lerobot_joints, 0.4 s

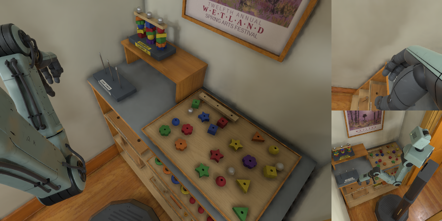R joints -47 -1 144 -4 -105 4, 344 289 236, 0 0 -100, 77 64 0, 50, tips 20 21 149, 31 91 150, 8 90 149, -13 48 80. Torso joints 833. Base. Camera 55 -283 678, 59 25 -76, 39 -92 0
{"j1.pos": -46.9, "j2.pos": -1.3, "j3.pos": 143.6, "j4.pos": -4.4, "j5.pos": -105.4, "j6.pos": 4.4, "grip.pos": 44, "thumb_x.pos": 19.7, "thumb_y.pos": 21.1, "thumb_z.pos": 148.6, "index_x.pos": 30.7, "index_y.pos": 90.5, "index_z.pos": 149.6, "middle_x.pos": 7.9, "middle_y.pos": 90.3, "middle_z.pos": 149.4, "ring_x.pos": -13.5, "ring_y.pos": 48.3, "ring_z.pos": 80.1, "t1.pos": 832.7, "forward.pos": 0.0, "left.pos": 0.0, "turn_left.pos": 0.0}

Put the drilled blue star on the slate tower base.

{"j1.pos": -45.9, "j2.pos": -1.7, "j3.pos": 143.7, "j4.pos": -4.1, "j5.pos": -105.2, "j6.pos": 4.3, "grip.pos": 44, "thumb_x.pos": 19.7, "thumb_y.pos": 21.1, "thumb_z.pos": 148.6, "index_x.pos": 30.7, "index_y.pos": 90.6, "index_z.pos": 149.6, "middle_x.pos": 7.8, "middle_y.pos": 90.9, "middle_z.pos": 149.4, "ring_x.pos": -13.7, "ring_y.pos": 48.4, "ring_z.pos": 80.1, "t1.pos": 832.7, "forward.pos": 0.2, "left.pos": 0.0, "turn_left.pos": -0.1}
